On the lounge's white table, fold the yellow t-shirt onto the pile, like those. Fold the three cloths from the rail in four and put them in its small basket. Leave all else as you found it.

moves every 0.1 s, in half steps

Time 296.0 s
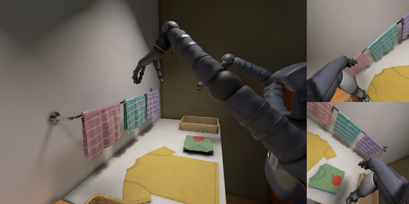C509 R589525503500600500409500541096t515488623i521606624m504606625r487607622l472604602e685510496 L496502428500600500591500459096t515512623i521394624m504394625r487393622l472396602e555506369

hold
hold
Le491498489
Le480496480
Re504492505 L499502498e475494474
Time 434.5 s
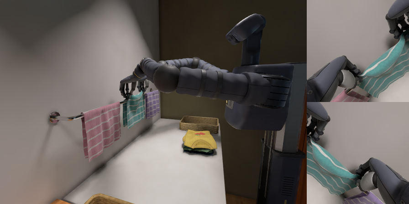C509 R480525519481598508405479524000t515540623i522553625m504553624r488549620l472550609e581477554 L463525474481598508586521454000t515462624i521448626m504450626r488450621l473451609e513499382

hold
hold
hold
hold
hold
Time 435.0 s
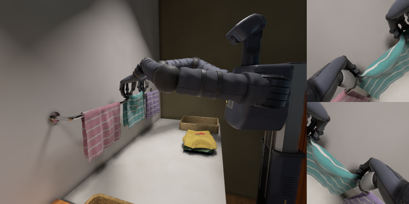C509 R480525519481598508405479524000t515540623i522553625m504553624r488549620l472550609e581477554 L463525474481598508586521454000t515462624i521448626m504450626r488450621l473451609e513499382

R501486502t501511496i499493498m500497499 L500486500t502484494i499513495m501505497r500501500
R503468501t501513495i499492497 L501468497t502482493i499514494m501506497
R504448500t502514495i499491497m500496499e510478493 L503448497t502481493
R506436499e511474491 L506436495r500501499
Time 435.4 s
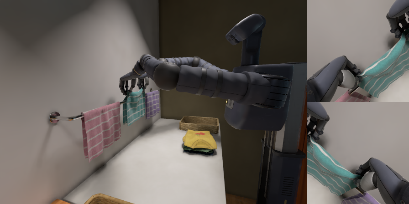C509 R480519519481598508405479524000t515540623i521552625m504552624r488549620l472550609e582475553 L463519474481598508586520453000t515461624i521447626m504449626r488451621l473451609e513496382

R508430499e511474491 L508430494
R510430498t502515494i499490496m500496498l500499500 L508430494
R510430498 L508430494
R511432495 L510432493e512460503
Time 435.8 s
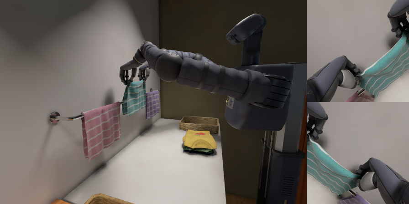C509 R482504519481598508405479524000t516540623i522552625m504551624r488549620l472550609e584470552 L464504473481598508586521454000t515461624i521447626m504449626r488452620l473451609e515489384

R514432492 L515432493
R517432490 L518432492
R524436489e515474489 L523436487
R529442487 L528442485
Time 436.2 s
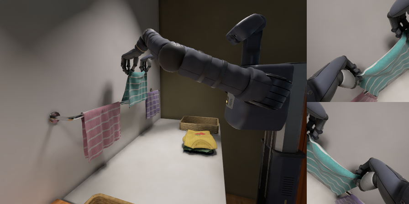C509 R486490517481598508405479524000t516540623i522552625m504551624r488549620l472550609e586465549 L468490471481598508586521453000t515461624i521447626m504449626r488452620l473451609e518481384

R541462479500496500500 L540462477500496500500
R550486471500494500500 L553486472500494500500
R551504466500492500500 L557504465500492500500
R545510464500492500500 L555510462500492500500e502494455
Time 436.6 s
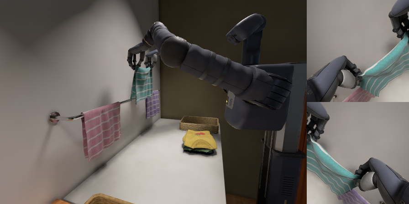C509 R495486512480598507404479520000t516540623i522552625m504551624r488549620l472549609e591464551 L478486466480598507588521457000t515461624i521447626m504449626r488452620l473451609e518478379

R533516465499492498500 L551516457500490500500
R520522467499490498500 L547522454500490500500
R504534465500488500500e499504503 L535534456497490499500
R493544466501486502500e492506501 L522544457497488499500
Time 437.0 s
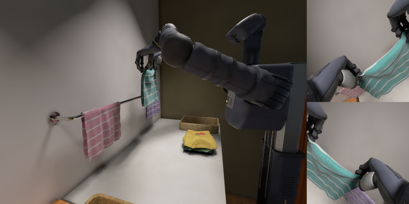C509 R500490504480598506403479513000t516540623i522552625m504551624r488549620l472549609e593465552 L488490456479598506590522463000t515461624i521447626m504449626r488452620l473451609e519479369

R486552465498488501500e485510500 L513552457500488500500
R483554464498490501500e478512499 L510554458500490500500
R483554464501490502500e476510496 L507556457498492501500
R485556463501490502500e474508496 L505556458498492501500
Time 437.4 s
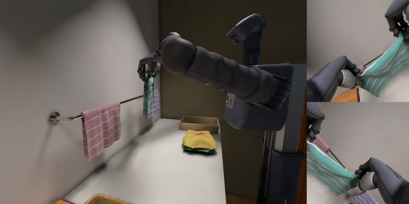C509 R497503496478597504403478504000t516540623i522552625m504551624r488549620l472549609e587467551 L491503446477597503593523471000t515461624i521447626m504449626r488452620l473451609e518485359

R486558465498492501500e472510495 L504556461498492501500
R486558465498492501500e471510494 L503556463500492500500
R484558465501492502500 L500558465500492500500
R484556465501492502500 L498558466500492500500
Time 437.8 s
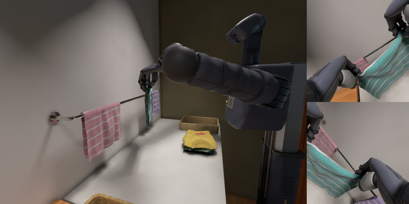C509 R494514489477597502403477499000t516540623i522552625m504551624r488549620l472549609e582469550 L491514439477597502594523476000t515461624i521447626m504449626r488452620l473451609e518490353

R484556465499490503500 L498558466498492501500
R485558467499490503500 L496558467499492503500
R486560469500492500500e466516487 L496558471499492503500e505526473
R486560469500492500500e465516485 L494558472500492500500e504524476
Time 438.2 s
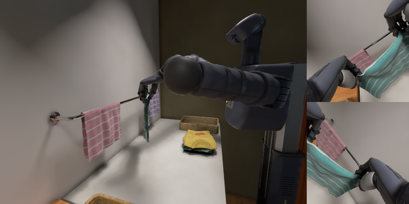C509 R491527482477597501403477492000t516540623i522552625m504551624r488549620l472549609e575473548 L491527432476597500595524482000t515461624i521447626m505449626r488452620l473451609e519497347

R483558468499492503500e463522486 L492558473500492500500e505528478
R482560471499494503500e463526486 L490560474498494501500e504532480
R481560473498494501500 L491560475498494501500e504532480
R480560476498494501500 L490560478500494500500e505528482
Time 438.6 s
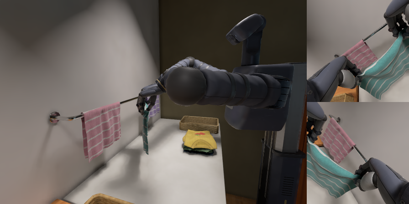C509 R487540475476597499404476488000t516540623i522552625m504551624r488549620l472549609e567478544 L489540426475597499596524486000t515461624i521447626m505449626r488452620l473451609e520503343

R478560477500494500500 L492560477500494500500
R477560478500494500500 L492560477499494503500
R475560478499492503500 L492560477499492503500
R476560480499492503500 L493560479500492500500
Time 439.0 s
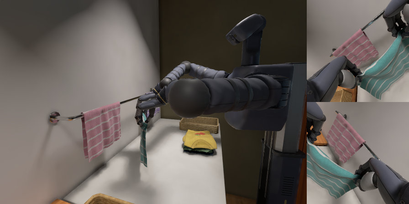C509 R482553470475597497405475483000t516540623i522552625m504551624r488549620l472549609e559486541 L487553421474597497596525491000t515461624i521447626m505449626r488452620l473451609e521510339

R477556484e471536485 L493556484500494500500
R480548485500496500500e475528483 L493550485500494500500
R484536490500496500500e484522490 L495538489
R489526494499496503500e491516495 L497524493
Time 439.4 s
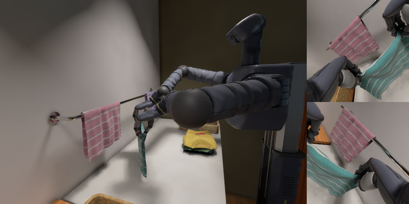C509 R478563467475597496405475479000t515540623i522552625m504551624r488549620l472549609e554493538 L485563418475597496597525495000t515461624i521447626m505449626r488452620l473451609e522515338

R495512498e494512496 L501512497
L502502499499498503500
R503498501500500500500
L500498500500500500500
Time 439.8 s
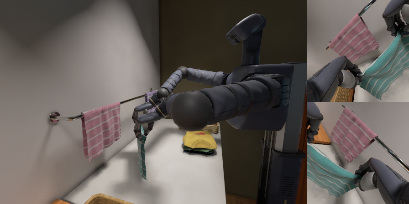C509 R477565467474597496406474479000t515540623i522552625m504551624r488549620l472549609e553494537 L485565418474596495597526496000t515461624i521447626m505449626r488452620l473451609e522516338

R500500500 L500500500
hold
hold
hold
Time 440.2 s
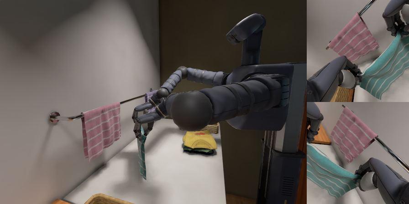C509 R477565467475597496406474478000t515540623i522552625m504551624r488549620l472549609e553494537 L485565418474597496597525496000t515461624i521447626m505449626r488452620l473451609e522516338

hold
R503508501 L503508501
R506518499 L505518502
R512530501 L512530501
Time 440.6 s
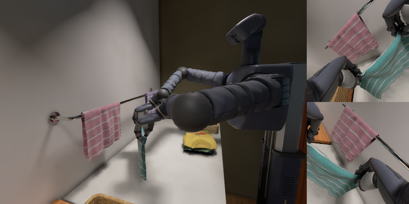C509 R478567467475597496406474478000t515540623i522552625m504551624r488549620l472549609e553496538 L486567418474597496597525496000t515461624i521447626m505449626r488452620l473451609e522517338

R517534503 L516536502
R521538503 L521538503
R523536503 L524536504e497516512
R528532505 L528532505
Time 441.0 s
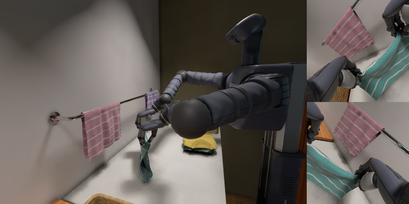C509 R482574467475597496406474478000t515540623i522552625m504551624r488549620l472549609e553502540 L490574419474597496597525496000t515461624i521447626m505449626r488452620l473451609e522521340

R531528506 L533528505
R536526506e511518515 L536526506
R536526506e510516513 L535526504
R536526506e509518511 L535528504
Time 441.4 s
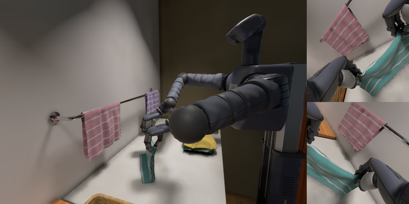C509 R489580469474597495406474479000t515540623i522552625m504551624r488549620l472549609e556506543 L497580420474597496597526496000t515461624i521447626m505449626r488452620l473451609e521526342

R535528504e510522513 L536526506
R536530506 L536528506
R534528507501500502500 L534528507501500502500
R533528505 L533528505499500503500
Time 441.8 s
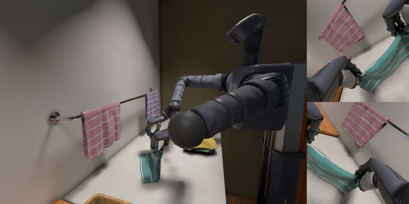C509 R496586470474596496406474478000t515540623i522552625m504551624r488549620l472549609e558511546 L504586421474596496596526496000t515461624i521447626m505449626r488452620l473451609e521531345

R533528505 L533528505
R533528505499500503500e511522510 L533528505e498522521
R533528505 L533528505499500503500
R533528505499500503500 L534528507
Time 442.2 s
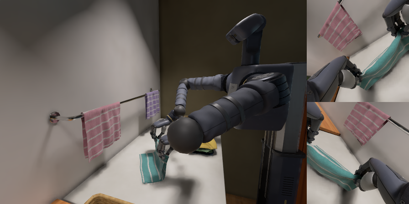C509 R503592471472596495406472479000t515540623i522552625m504551624r488549620l472549609e561517548 L511592422472596495596527495000t515461624i521447626m505449626r488452620l473451609e521536350

R533530505 L533530505499500503500
R533530505499500503500 L533530505
R533530505 L533530505499500503500
R533530505499500503500 L533530505500500504500
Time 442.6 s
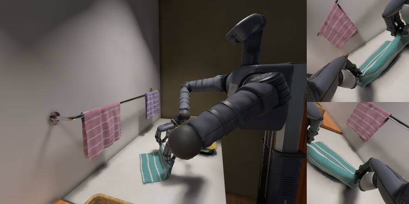C509 R510599472471596495407470479000t515540623i522552625m504551624r488549620l472549609e564523550 L518599424471595495596529495000t515461624i521447626m505449626r488452620l473451609e522543354

R533530505500500504500e513526505 L531530506e506528524
R531530506 L531530506499500503500e505526526
R531532506499500503500 L532530503499500503500e509530525
R533530505500500504500 L532530503500500504500
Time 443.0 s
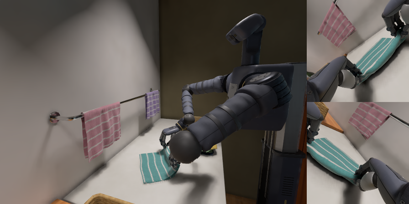C509 R517605473468595495408468479000t515540623i522552625m504551624r488549620l472549609e567529552 L525605425468595494595532495000t515461624i521447626m505449626r488452620l473451609e524550359

R535528504500500504500 L533530505e524544513
R532526503 L531526506e542560492
R528522505e523526507 L528522505e551562481
R521516503e526524508 L522516501e542546485
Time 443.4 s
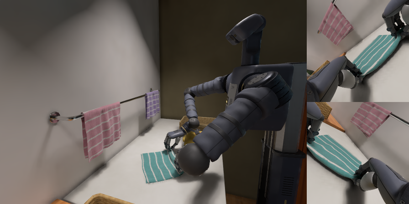C509 R523611475467594494408466479000t515540623i522552625m504551624r488549620l472549609e572535553 L532611426467594494594533495000t515461624i521447626m505449626r488452620l473451609e531561359

R514510502e523520507 L513510501501500502500e527528492
L507506501e514514496
hold
R500500500
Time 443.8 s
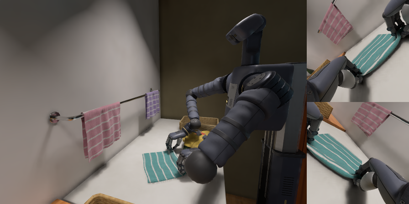C509 R525612475466594494408466479000t515540623i522552625m504551624r488549620l472549609e575537554 L534612426466594494594534495000t515461624i521447626m505449626r488452620l473451609e535565358

hold
Lm500506497
R502500499500500496500t501511496i498494497m501499499r500502501l500502500 L502498499500502496500t502487495i499510496m500503497r500497501l499498501
R504500498500500491500t500501499i499501499m500504500r500507501l499506500 L503498501500502491500t501496499i500503499m500498499r500494501l499494501
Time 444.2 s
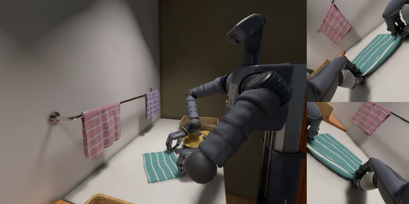C509 R526612475468594494408467479000t515540623i522552625m504551624r488549621l472550609e575537554 L534612426467594495594532495000t515461624i521447626m504449626r488452620l473450609e535565357

R504498498501500488500t500494501i499507500m500508501r500508500l500511500 L503498501501502488500t500505500i500493499m500491499r500492500l499490500
R503498501501500488500m500507501r500508500l500509500 L504498500501502488500t500503501i500493500m500494500r500493501l500491500
R503498501501500488500t500489502i500510501m500509501r500509500l501510500 L503498501501502488500t500510501i500486500m500489500r500491500l500490500
R503498501502500490500t500494501i500506501m500505501r500507501 L503498501501502488500t500505500i500496499m500496500r500494501l501495500
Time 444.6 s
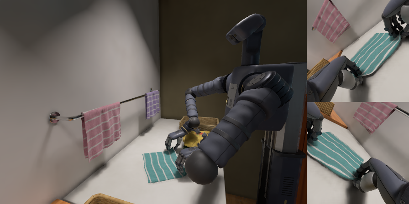C509 R526612475476597495405475479010t515534624i521560625m504560625r488559621l472561609e573535554 L535612426475597496597524494009t515465625i521439626m504441625r488442621l472440609e534563355

R504498500502500490500t500493500i500506500m500506500r500508501l500508500 L504498500501502488500t500508500i500495499m500493500r500491500l500492500
R504498500503500488500t500497500i500502500m500503500r500504500l500504500 L504498500501502488500t500503500i500500499m500498501r500496500l500496500
R503498501503500488500t500494500i500505500m500506500r500506500l500506500 L504500500501502488500t500507500i500494500m500494500r500493500l500493500
R503496501501500488500t500496500m500504500 L503496501502502490500
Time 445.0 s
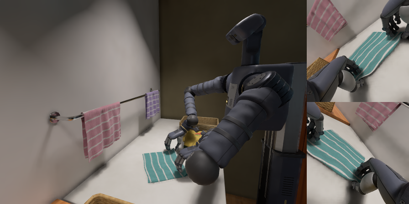C509 R528612475484599498404484478023t515528625i521565625m504566625r488566621l472568609e571532554 L536612427484599498598516493021t515471625i521435625m504435625r488435621l472432609e534562353

R503484503500502489500 L504486500500502491500m500496500
R503470503500506489500i500502500m500501500l500502500e489468500 L507472501500504489500r500498500l500498500
R504460500501512488500l500501500 L506460499501510488500
R507456497503516488500t500498500i500502500m500501500r500501500l500502500 L499456498501516488500t500501500i500499500m500499500r500498500l500498500e481462478
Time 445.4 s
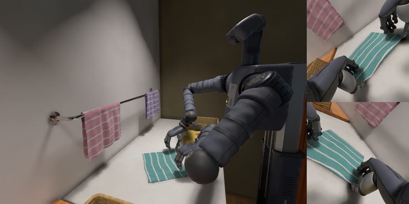C509 R529606476492600498402491483029t515525624i521569625m504569625r488569622l472572609e569526554 L537606427491600499599508489029t515475624i521431625m504431625r488431622l472429609e533560351

R510466493502520490500i500501500l500501500 L487464495500524491500
R510478489500526496500t500498500i500502500m500502500r500502500l500502500 L476476491499530494500t500502500i500498500m500498500r500498500l500498500
R511484486498528496500i500501500l500501500 L466482487498532496500
R510484484499528498500t500498500i500502500m500502500r500502500l500502500 L458480484501532497500t500502500i500498500m500498500r500499500l500498500
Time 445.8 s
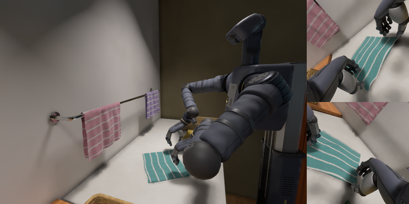C509 R531601474497600499400497500033t515523624i521571625m504571625r488571622l472573609e565526550 L533601425496600499595503469032t515477624i521430625m504429625r488428622l472427609e530549341

R511484482501528497500i500501500e466512469 L451480483501532497500r500499500
R512484479501528497500t500498500i500502500m500502500r500502500l500502500e462512460 L444482484501534497500t501502500i500498500m500498500r500498500l500498500
R512486477501528497500i500501500 L441484487499534498500
R510490478501528497500t500498500i500502500m500502500r500502500l500502500 L440486490499532498500t500502500i500498500m500498500r500498500l500498500
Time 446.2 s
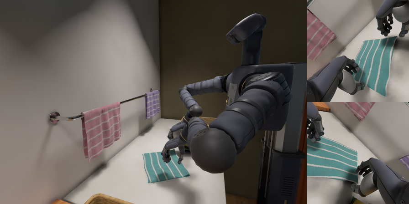C509 R534597470498600500402498521036t515521624i521573626m504573625r488573622l472575609e558529543 L522597422498600500584502446036t515479624i521427625m504427625r488427622l472425609e532535329

R506492480499528498500i500501500 L444488497501532497500
R502494481499528498500i500501500 L448490502501532497500t500502500r500499500e498454486
R499496483499528498500i500501500m500501500r500501500 L455496507501532497500i500499500m500499500e491462500
R494500483500528500500t501498500m500501500r500501500l500501500 L458500515501534497500t500502500i500499500m500499500r500499500l500499500e486470508
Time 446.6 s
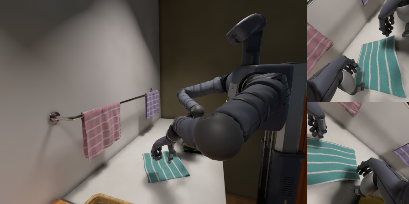C509 R535596466500600500409500541039t514520624i521574626m504574625r488575622l472576609e553535535 L511595422500600500569500428039t515480624i521426625m504426625r488425622l472424609e532526326

R492504482499528503500i500501500 L463502521501534497500m500499500e484482514
R491506480499528503500i500501500m500501500r500501500l500502500e477510460 L464504523501532497500i500499500m500499500r500498500l500498500e477480522
R490506478499528503500t500499500i500501500r500501500e471496456 L465508525503532497500t500501500i500499500m500499500r500499500
R487508477499528503500t500499500i500501500m500502500r500502500e470490452 L464510527503534497500t500501500i500498500m500499500r500499500
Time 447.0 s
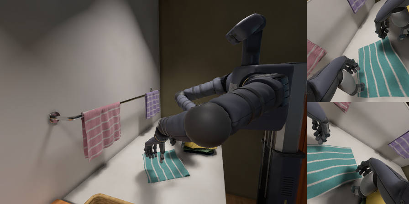C509 R533597461498600499420499559042t515518624i521575626m504575626r488576622l472578609e548537526 L503596426503600501550499413042t515482624i521425625m504425626r488424622l472422609e528521330

R487512475499528503500i500501500r500501500e473494455 L466514531501534497500i500499500m500499500r500499500
R486514474499526503500t500498500i500502500r500501500l500501500e476498452 L466516535502532499500t500502500i500499500m500499500l500499500
R483516473499526503500t500499500i500501500r500501500e483508453 L467518539502532499500i500499500m500499500r500499500
R483516473499528503500t500499500i500501500m500501500l500501500e491522456 L468520541501532497500m500499500r500499500l500499500
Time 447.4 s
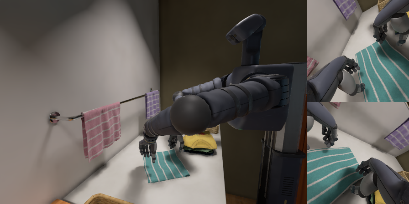C509 R529600456496600499433498574045t515517624i521577626m504577626r488577622l472579609e544537515 L495599433504600501527500404045t515483624i521424625m504424626r488423622l472421609e521519340

R483518473497526503500t500499500r500501500e497526460 L472520541503530497500m500499500r500499500
R485518476499522503500 L476520539504528498500
R487514482499518503500 L484516532502522499500
R492510486498512501500 L490512522500514500500
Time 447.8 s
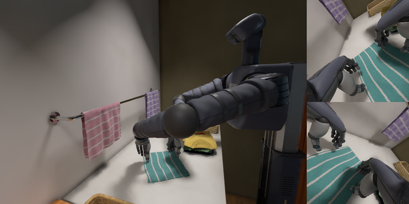C509 R526603451494600499447498585046t515516624i521577626m504578626r488578622l472579609e543542507 L490604441507600501508501400046t515484624i521423625m504423626r488422622l472421609e518526351

L494504511500506500500
hold
R500500500501500502500
R500500500
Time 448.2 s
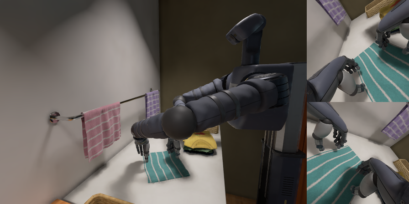C509 R526604450493600499449497586046t515516624i521577626m504578626r488578622l472579609e543543506 L489604443507600501505501400046t515484624i521423625m504423626r488422622l472421609e518528352

hold
L500502500
R503504501 L504504500
R508510503 L509510500
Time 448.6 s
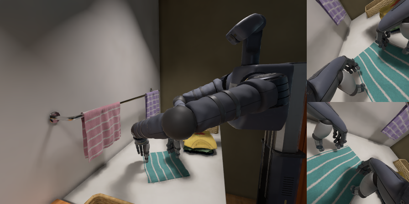C509 R526604450493600499449497586046t515516624i521577626m504578626r488578622l472579609e544543506 L489605443507600501505501400046t515484624i521423625m504423626r488422622l472421609e518528352

R511516504499498498500 L513516501501498502500
R513520505 L516522502
R511524504501496497500 L513524501499498503500
R507528501 L511526500499498503500
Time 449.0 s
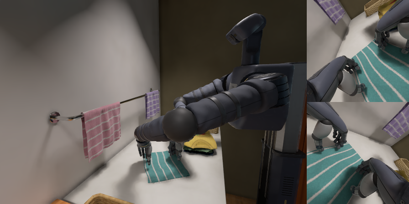C509 R528609451495600499447498585046t515516624i521577626m504578626r488578622l472579609e545546507 L492609443506600501507501400046t515484624i521423625m504423626r488422622l472421609e518529352

R504526500 L504526500
R503524501 L503524501
R500518500 L500518500
R500512500 L501512502e498500505
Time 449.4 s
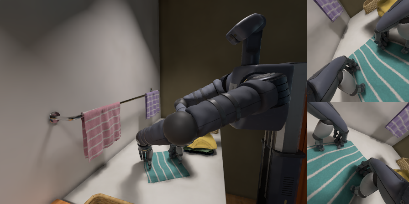C509 R529614451495600499447498585046t515516624i521577626m504578626r488578622l472579609e546548507 L493614443505600501507501400046t515484624i521423625m504423625r488422622l472421609e518532353

Re497496497
R500504500
hold
Lm500498500
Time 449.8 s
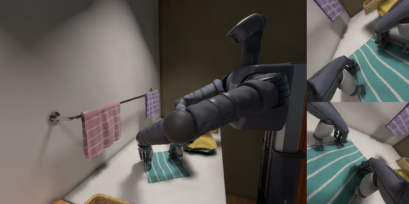C509 R529614451495600499447498585046t515516624i521577626m504578625r488578622l472579609e545547506 L493614443505600501507501400046t515484624i521423625m504423625r488422622l472421609e518531353

Rm501500500 Lt501499500
Ri500499500r500497500l500498500 Lm500499500r500503500l500502500
Rt500506500i500496500m500498500r500494500l500494500 Lt501492499i500503500m500501500r500506500l500506500
Rt501512498i500493499m500497499 Lt501485498i500507499m500504500
Rt501517497i500492498m500495499r500496500 Lt502479496i500510498m500505499
Rt501517497i500492498m500494499r500497500l500497500 Lt501480495i500511498m500507499r500503500l501503500
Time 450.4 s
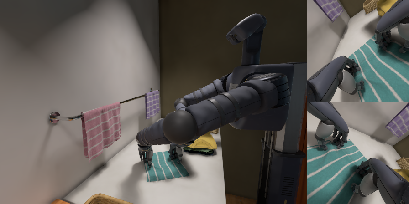C509 R529614451495600499447498585032t516526623i521571625m504575624r488572622l472574609e545547506 L493614443505600501507501400029t516472623i521429624m504426624r488428622l472426609e518531354

Ri500494499m500495500r500496500l500497500 Lt501487497m500507500r500504500l501504500
Rt501508499i500494500m500495500r500496500l501496500 Lt500496499m500506500r500505500l500505500
Rt500504499m500495500r500495500l501496500 Lt500502502i500502501r500505500l500505500
Rt500501500r500495500l500495500 Lt499504502m500503501r500505500l500504500
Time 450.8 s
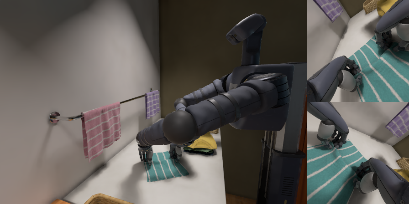C509 R529614451495600499447498585013t516538621i521563624m504569624r488568622l473570609e545547506 L493614443505600502507501400011t516461620i521437623m504433624r488433622l472431609e518532354

Ri500498500m500496500r500495500l500495500 Ll500503500
Lt500500501i500501500m500503501r500503500l500503500
Rt500502500i500497500m500497500r500497500l500497500 Lt500498500i500502500m500503500r500503500l500503500
Rt500505499i500496499m500497500 Lt500495499i500503499m500503500l500503500
